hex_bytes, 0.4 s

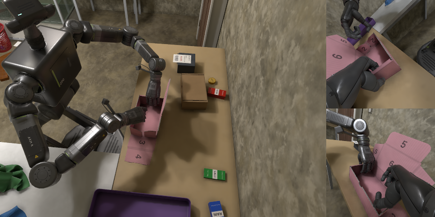R -114 945 637, 10 91 41, 88 -27 39, 22, tips 16 18 107, 17 67 108, 6 43 74, -10 40 67, -21 39 60. L -57 1021 787, 0 100 -1, 20 1 98, 4, tips 15 -39 123, 20 -58 124, 4 -58 123, -13 -57 121, -27 -59 109. Base. Camera 1053, 1 81 59, 100 -1 0

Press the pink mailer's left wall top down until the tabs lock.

82684188591661C405F4280A87B8048127C5805800800800800800800800800800800800800800800800FFF800800800800800800800800800800800800800800800800800800
